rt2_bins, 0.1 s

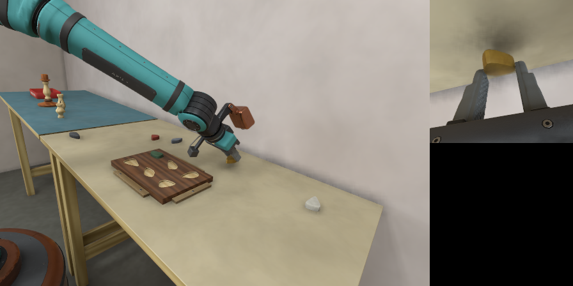R 695 -463 42, 70 -12 -70, 17 99 1, 33. Camera 105 -822 327, 76 56 -34, 62 -78 9

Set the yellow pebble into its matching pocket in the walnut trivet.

0 111 131 132 127 128 117 186
